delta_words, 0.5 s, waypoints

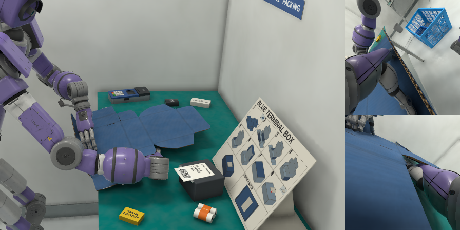R -31 866 1231, -4 93 37, -9 -37 92, 28, tips 55 104 74, 27 141 100, 4 153 102, -18 145 98. L -281 833 1368, 28 96 5, -19 0 98, 96, tips 15 36 106, 22 -129 107, 3 -130 108, -13 -131 104. Base. Camera 1646, 3 45 89, 100 -6 0

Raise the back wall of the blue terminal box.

R right 13 up 2 away 5 close 1t500500500i500503497m500500500r500500501 L right 13 up 21 away 2 tipnear 3 ccw 3 tipleft 15i499500500m500500501r500501501 B499500500
